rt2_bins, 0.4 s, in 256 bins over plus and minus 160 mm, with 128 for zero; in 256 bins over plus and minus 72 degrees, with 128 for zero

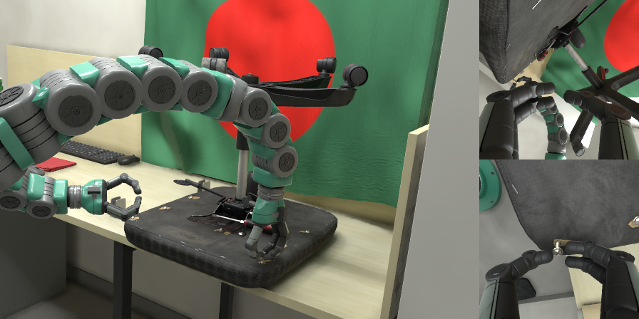R 651 -592 81, 0 0 -100, 94 -34 0, 15, tips 0 -17 129, 12 16 131, -12 15 131. L 681 -235 152, 58 -82 1, 58 42 70, 11, tips 0 15 130, 12 -13 131, -12 -14 131. Camera -406 -931 591, 90 36 -25, 39 -92 7

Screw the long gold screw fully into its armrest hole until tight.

0 132 129 128 128 128 216 224 128 128 128 128 128 128 128 128 128 128 128 128 128 128 128 233 128 128 128 128 128 128 128 128 128
